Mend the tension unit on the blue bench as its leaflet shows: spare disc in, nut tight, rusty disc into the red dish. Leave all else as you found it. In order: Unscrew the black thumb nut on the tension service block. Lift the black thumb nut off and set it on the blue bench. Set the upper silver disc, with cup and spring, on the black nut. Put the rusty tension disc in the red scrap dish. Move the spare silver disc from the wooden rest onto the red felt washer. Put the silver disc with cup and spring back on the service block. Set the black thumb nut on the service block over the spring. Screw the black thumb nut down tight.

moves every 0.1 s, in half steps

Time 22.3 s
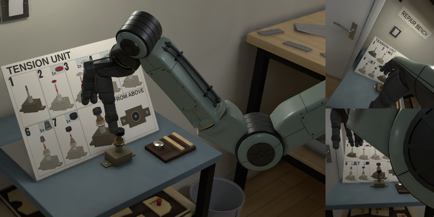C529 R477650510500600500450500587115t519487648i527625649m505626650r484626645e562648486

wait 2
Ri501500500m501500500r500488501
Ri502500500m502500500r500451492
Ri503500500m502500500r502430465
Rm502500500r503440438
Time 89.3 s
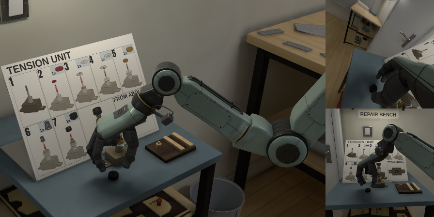C529 R485699530500600500401500483042t520525649i531586650m508586650r487549580e592675531

R500520500
R500536500
R502536500
R502528500
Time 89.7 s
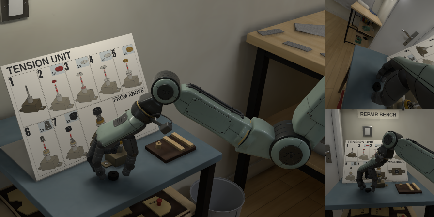C529 R485706531501600500401501483042t520525649i531586650m508586650r487549580e594676530

R500514500
R500504500
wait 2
Rt500506500i500495500m500496500
Rt500507500i500493500m500494500
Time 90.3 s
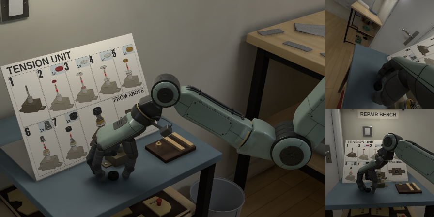C529 R485707531500600500401500483040t520526649i531585650m508586650r487549580e595677530

Rt499507500i500493500
Rt499506499i500493499m500494499
Rt500506499i500493499m500494499
Ri500494500m500495500
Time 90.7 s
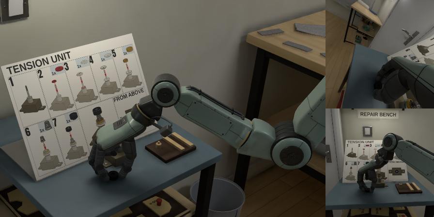C529 R485707531500600500401500483023t519535649i531576650m508578649r487549580e595677530

Rt500504500i500495500m500496500
Rt500498500i499501500m500496500
Rt500501500i499499499m500499500
Rt501507498i499495499m500498499r500500499
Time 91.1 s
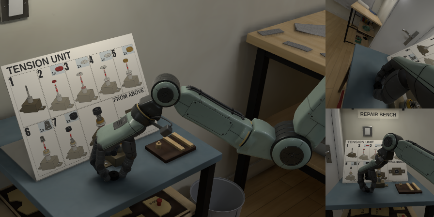C529 R485707531500600500401500483021t519534649i531574650m508574650r487549580e595677530

Rt501513497i499492498m500497498r500500496
hold
R500496500m499496498r500500496
R500486500t502511497r500500497
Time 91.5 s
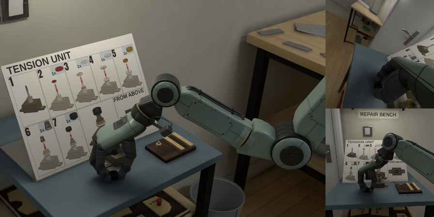C529 R485707531500600500401500483018t519536649i531573650m508574649r487549576e595677530

R500476500r500500497
R500472500m500496499r500500497
R500472500500496500500i499493498r500501497
R500474502500488500500
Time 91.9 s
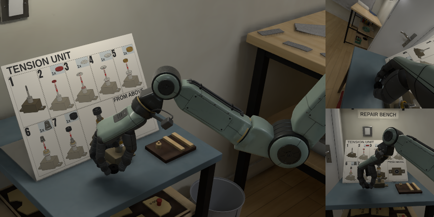C529 R485701530500600500402500482018t519536648i531573650m508574649r487549572e593676531

R499470504500480500500t502512497r500501497
R501464506500472500500r500501497
R501458508498466500500i499492498m500495498
R502458513498466500500t503513497r500501498
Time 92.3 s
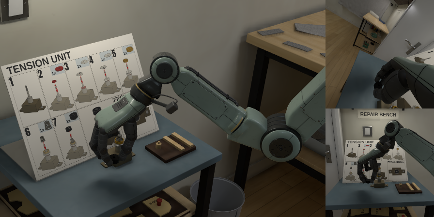C529 R485693532500600500407500462018t519537648i531573650m508574649r487551569e588673534

R501458518500466500500t503515496i498491497m500494498r500501499
R502462525500466500500
R501466529498466498500
R502470533498466498500
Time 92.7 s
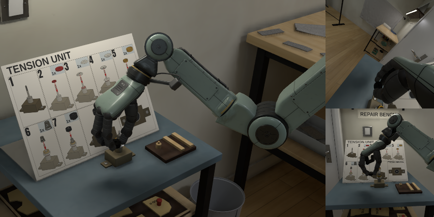C529 R485685537500600500421500439018t519537648i531573650m508574649r487551567e580668540

R503474537500466500500
R503480539500466500500
R503486539500466500500
R503494539500468500500
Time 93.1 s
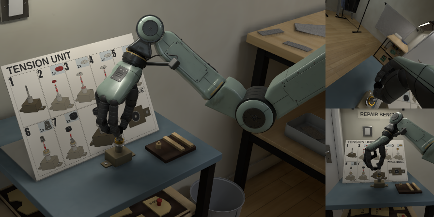C529 R486680545499600500440499420018t519537648i531573650m508574650r487551567e573661547

R502502535500476498500
R502508531500488498500
R502508521500496500500
R501506508
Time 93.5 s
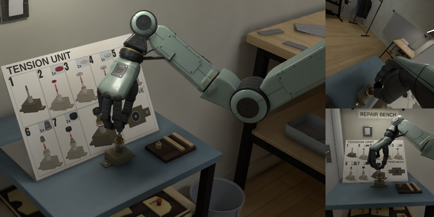C529 R487681552500600499450499414018t519537648i531573650m508574650r487551567e571658552

hold
hold
hold
R502502500
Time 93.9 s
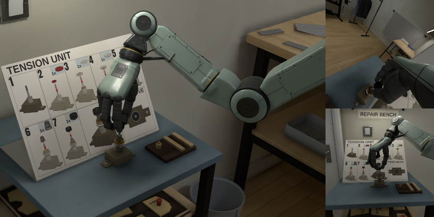C529 R486682552500600500449500414018t519537648i531573650m508574650r487551567e571658552

R504506501
R502510500
R500512500
R500512500
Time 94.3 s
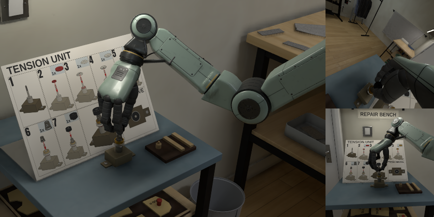C529 R487684552500600500449500414018t519537648i531573650m508574650r487551567e572658551

R500512500500502500500
R502508500500516500500
R502502500500530500500
R500500500500536500500
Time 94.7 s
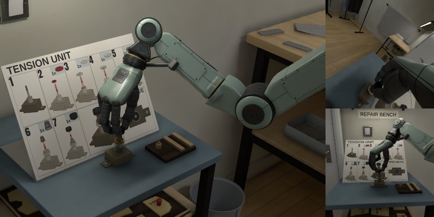C529 R487685552500600499437500423018t519537648i531573650m508574650r487551567e575661550

R500500500500534500500
R500500500500522500500
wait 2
Rt502511497i499493498m500496498
Rt501504499i500497499m500499499
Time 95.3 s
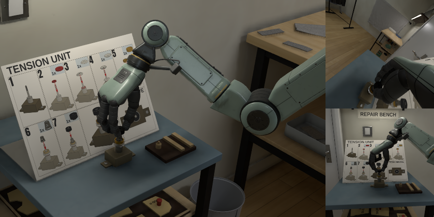C529 R487685552500600499427499432019t519536649i531573650m508574649r487551567e578664548

Rt500499500i500501500m500501500
hold
Rt500499500i499501500m500501500
Ri500501500m500501500
Rt500497500i500503500m500503500
Rt500493500i500509500m500507500r500499503
Rt500491500i500512500m500510500r500497507
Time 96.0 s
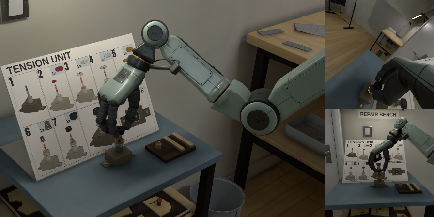C529 R487685552500600499427500432031t519530649i531580650m508580650r487551569e578664548

Rt501490500i500512500m500511500r500497508
Rt501489500i500510500m500511500r500498507
Rt500490500i500509500m500510500r500500505
Rt500494500r500500504
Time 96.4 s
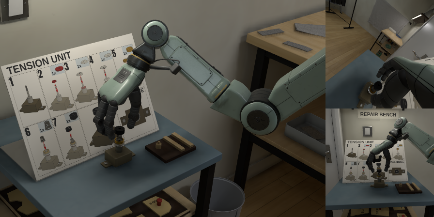C529 R487685552500600499427500432057t519518649i531594650m508594650r487548578e578664548

hold
hold
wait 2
R495502493
R488502488
